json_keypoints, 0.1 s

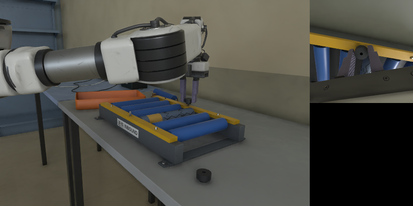R 781 40 882, 0 -1 -100, 54 -84 1, 27. Base. Camera 342 -560 1043, 45 86 -24, 89 -46 2
{"arm": {"points": [780.2, 41.4, 1001.7, 767.9, 59.9, 881.4, 793.4, 20.0, 882.0]}, "base": [0.0, 0.0, 0.000]}

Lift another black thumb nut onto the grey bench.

{"arm": {"points": [780.2, 41.4, 1012.7, 769.8, 57.6, 892.5, 791.5, 22.3, 893.0]}}
